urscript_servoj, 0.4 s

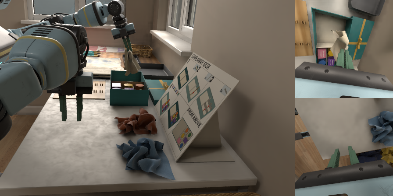R joints 133 43 -78 116 102 -102 -15, 454 -175 142, 0 0 -100, 100 0 0, 28. L joints 144 54 -87 70 88 -90 101, 653 452 221, 35 0 -94, 93 -8 35, 3. Torso joints 264. Base. Camera 552 -815 444, 15 92 -35, 99 -14 7
servoj([2.3127, 0.7461, -1.3634, 2.0243, 1.7843, -1.7864, -0.2634]) # right
rq_move(190) # right
servoj([2.5059, 0.9499, -1.5199, 1.2182, 1.5444, -1.5691, 1.7629]) # left
rq_move(249) # left
set_torso([0.264])
set_base([0.000, 0.000, 0.0000])

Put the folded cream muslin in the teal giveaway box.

servoj([2.4527, 0.8837, -1.5001, 1.0142, 1.5056, -1.4606, 1.7004]) # left
rq_move(245) # left
set_base([0.000, 0.000, 0.0001])
